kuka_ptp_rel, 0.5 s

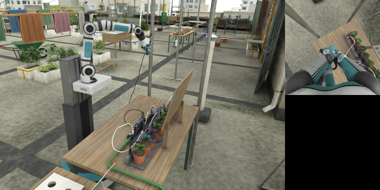R joints -41 -1 98 13 49 118, 472 415 561, 31 49 -81, 21 -87 -45, 14, tips 0 11 141, 4 19 144, -12 10 142, -15 -9 145, 3 -4 146. Torso joints 779. Base. Camera 1231 -1438 983, -37 84 -40, 91 42 3

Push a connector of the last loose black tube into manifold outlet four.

PTP_REL {A1 -0.05, A2 -0.72, A3 -13.94, A4 -7.32, A5 12.63, A6 -7.49}
GRIP(67.2)
SET_index({index_x -0.5, index_y 0.2, index_z -1.4})
SET_middle({middle_x -0.1, middle_y -0.2, middle_z -1.6})
SET_ring({ring_x 0.7, ring_y -0.3, ring_z -1.3})
SET_little({little_x 0.4, little_y 0.4, little_z -1.1})
